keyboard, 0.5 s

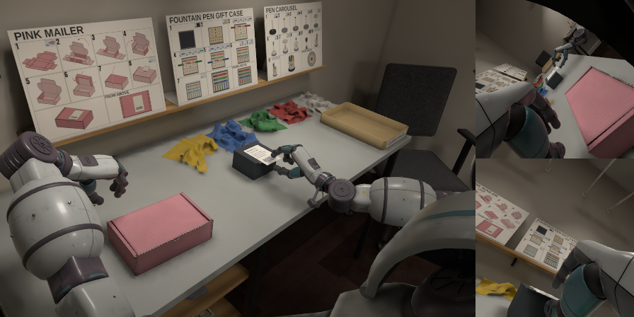R 201 677 1098, -63 48 62, -25 -87 42, 11, tips 22 36 153, 23 80 155, 9 55 93. L -273 624 781, 1 93 36, -76 24 -61, 25, tips 21 -35 153, 30 -81 155, 6 -81 154. Base. Camera 763, 5 52 85, 100 -10 0

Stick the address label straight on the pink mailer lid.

R> a9 f1 w9 x1
